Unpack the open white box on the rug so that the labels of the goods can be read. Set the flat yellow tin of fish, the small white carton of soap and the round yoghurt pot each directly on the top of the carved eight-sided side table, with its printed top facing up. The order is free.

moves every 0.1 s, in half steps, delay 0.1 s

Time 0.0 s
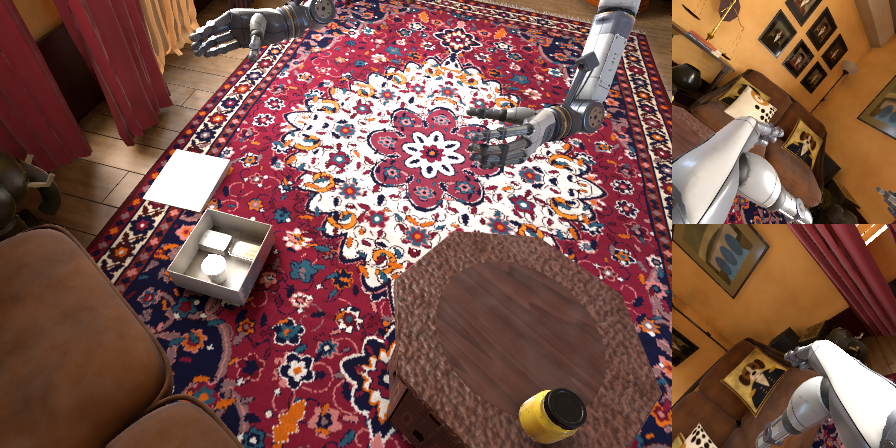C552 R452597424464512407407494536096t515488623i521606624m504606625r487607622l472604602e503546501 L562605384402508519520524595096t515512623i521394624m504394625r487393622l472396602e627560438

hold
L500500514
L499500538
L498500566
L497500590
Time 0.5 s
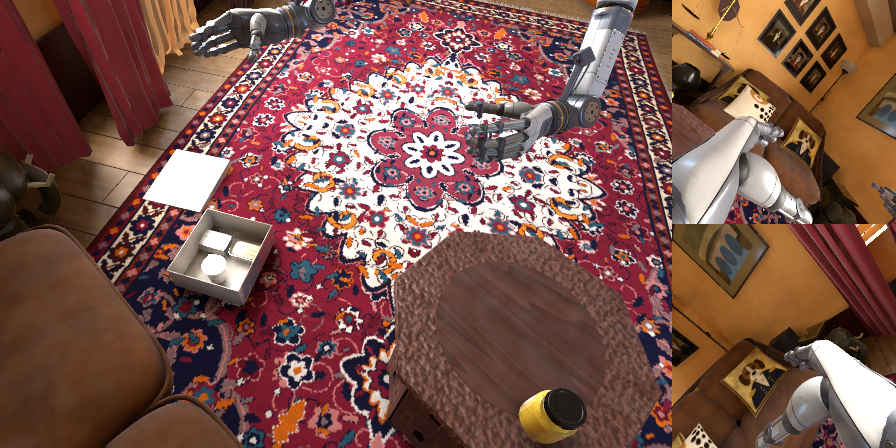C552 R452597424464512407407494536096t515488623i521606624m504606625r487607622l472604602e503546501 L562605390402508519520524595096t515512623i521394624m504394625r487393622l472396602e627559440

L497500590
L498500570
L500498544
L499500518
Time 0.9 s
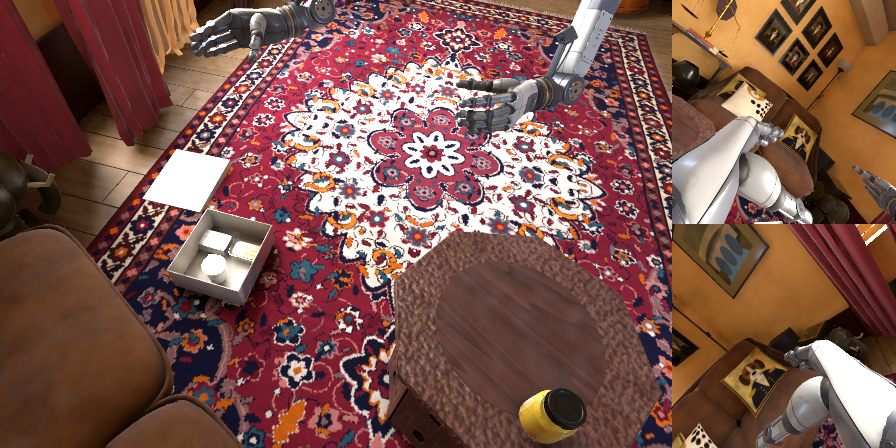C552 R452597424464512407407494536096t515488623i521606624m504606625r487607622l472604602e503546501 L561605407402509518520524595096t515512623i521394624m504394625r487393622l472396602e627555451

hold
L500500500
hold
R500500498
R500500490500496500500
R501500476500488500500e498506494
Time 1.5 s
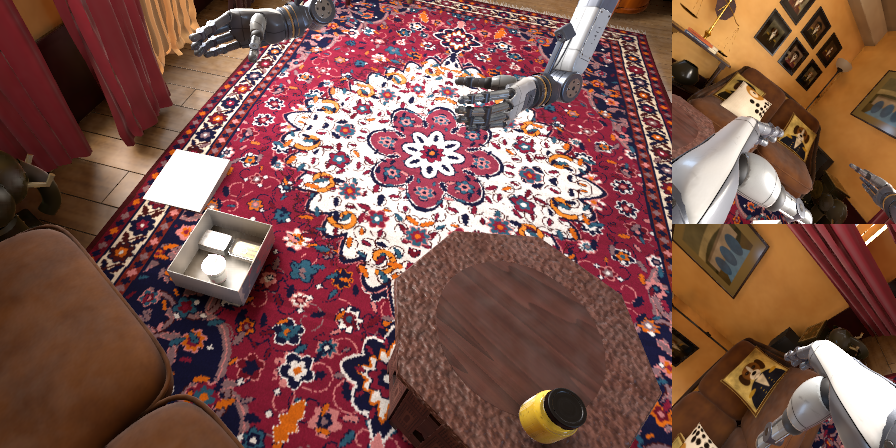C552 R452597424464512407407494536096t515488623i521606624m504606625r487607622l472604602e503546501 L561605408402508519520524595096t515512623i521394624m504394625r487393622l472396602e627554452

R501502460502482500500e498510490
R502506446504476500500e496514486
R502508436508470502500e491516484
R502512432512468502500e491518480
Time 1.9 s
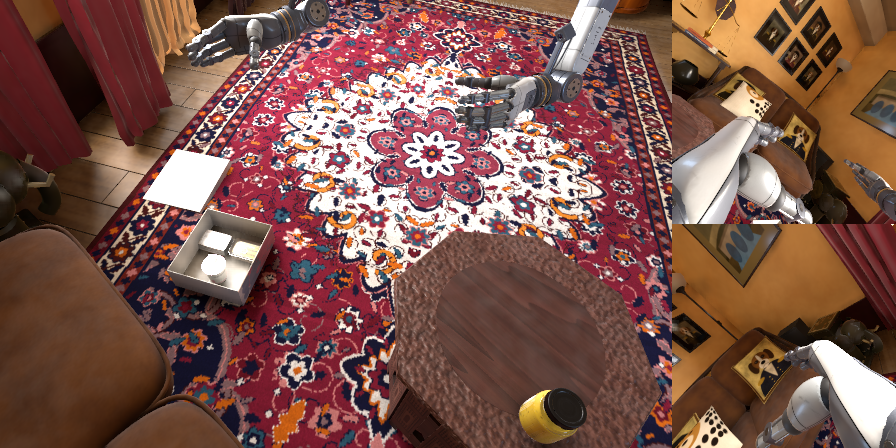C552 R453597416476513404403494523096t515488623i521606624m504606625r487607622l472604602e502548499 L561605408402508519520524595096t515512623i521394624m504394625r487393622l472396602e627554452

R502516432518466501500e491518478
R498524434524466503500e489520476
R490534438530468503500e487522472
R482540451536474503500e487522470
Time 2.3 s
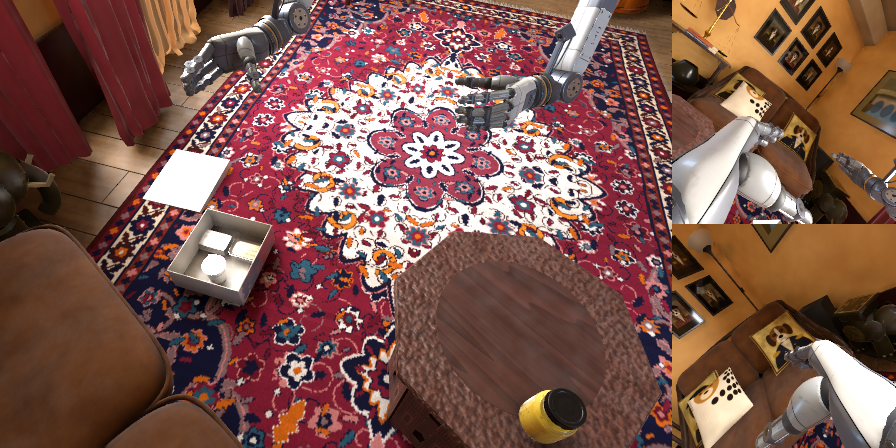C552 R454602401501525403400491497096t515488623i521606624m504606625r487607622l472604602e500553494 L561605408402508519520524595096t515512623i521394624m504394625r487393622l472396602e627554452

R471544465542482505500e489520470
R457546479546490504500e489520468
R446546494548498504500e489518466
R436542508548504504500e489516466
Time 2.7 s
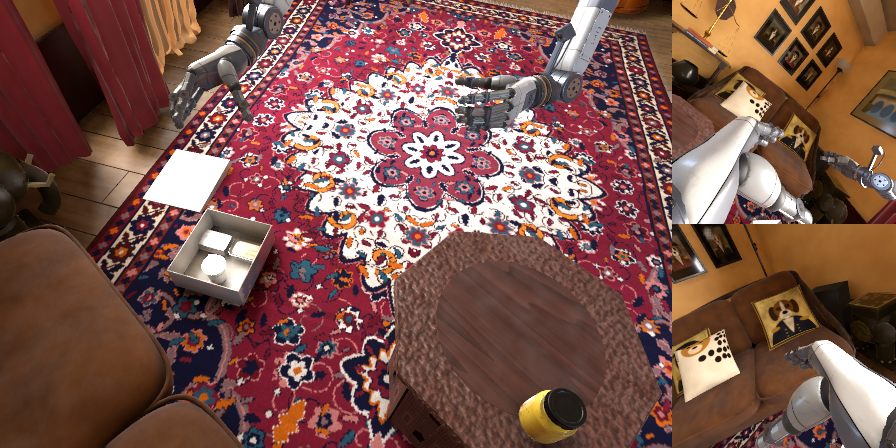C552 R448612393513553416402492480096t515488623i521606624m504606625r487607622l472604602e496557487 L561605408402508519520524595096t515512623i521394624m504394625r487393622l472396602e628554452

R431536522546512506500e491516468
R431528530542516507500e491514470
R431520536540520505500e493512472
R439512538534520503500e493510474
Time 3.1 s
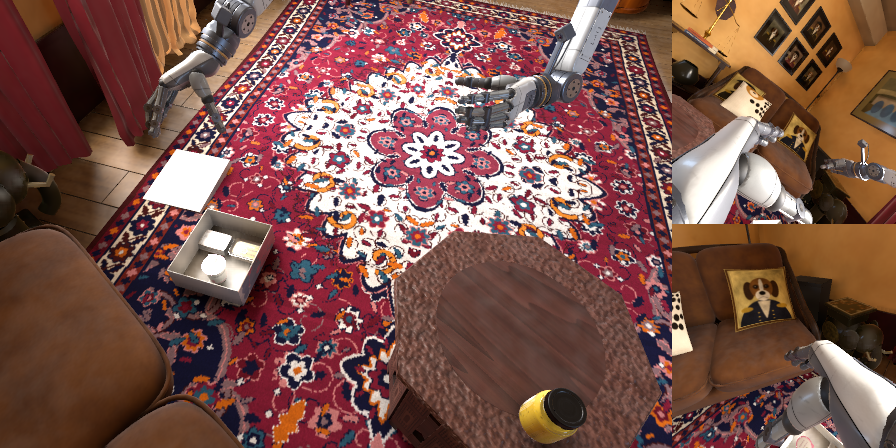C552 R433621398506578438401495484096t515488623i521606624m504606625r487607622l472604602e494560481 L561605408402508519520524595096t515512623i521394624m504394625r487393622l472396602e627554452

R449506536526520503500e495508478
R461502529520516503500e497506484
R475500521514512504500e498504488
R486498512508508502500e500504494
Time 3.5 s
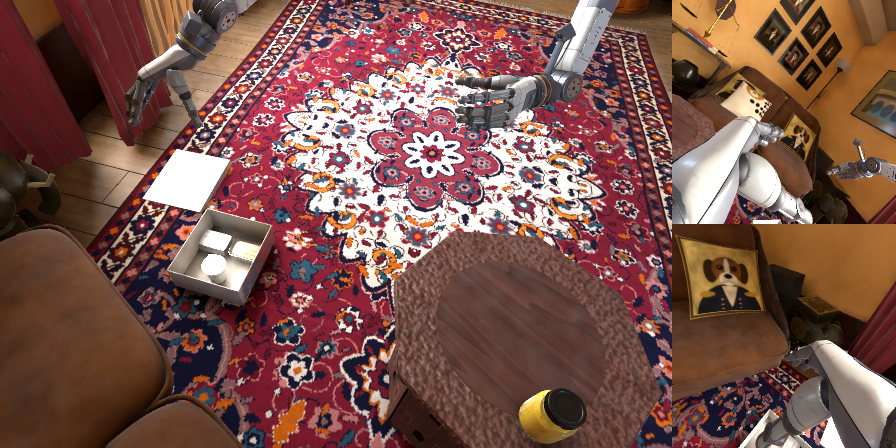C552 R421623406497589455400495497096t515488623i521606624m504606625r487607622l472604602e492562476 L561605408402508519520524595096t515512623i521394624m504394625r487393622l472396602e627554452

R496500504
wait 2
R500500500
R500502500 L500502500
R500506500 L500506500
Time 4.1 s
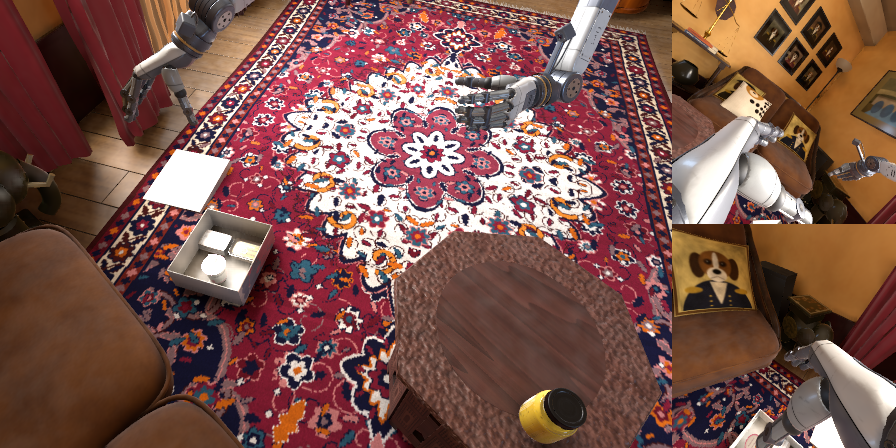C552 R419623408494591459400494500096t515488623i521606624m504606625r487607622l472604602e492562475 L561605408402508519520524595096t515512623i521394624m504394625r487393622l472396602e628554452

R500512500e500514500 L500514500e496514502
R500520500e500524502 L500520500e498524504
R500526500e500528502 L500526500e500528504
R500530500e498532500 L500530500e500532500
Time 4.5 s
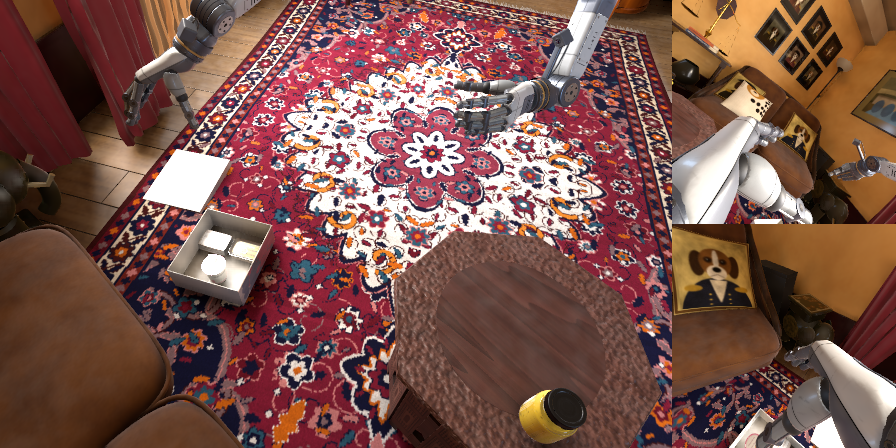C552 R419626408494591458400494500096t515488623i521606624m504606625r487607622l472604602e492565475 L561608408402508519520524595096t515512623i521394624m504394625r487393622l472396602e627557452

R500538500e500538500 L500538500e500538500
R500544500e500542498 L500544500e498544498
R500550500e500544496 L500550500e496546494
R500548500e500542496 L500548500e496546494
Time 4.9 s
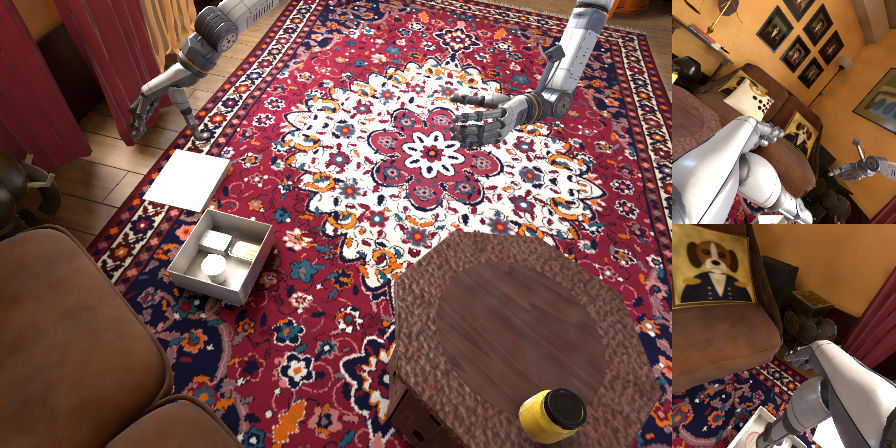C552 R419634408494591459400494500096t515488623i521606624m504606625r487607622l472604602e492573475 L561617408402508519520524595096t515512623i521394624m504394625r487393622l472396602e627566452

R500546500e500542498 L500544500e498544498
R500544500e500542498 L500544500e498542500
R500540500e500542498 L500542500e500542500
R500540500e500542500 L500540500e500540500
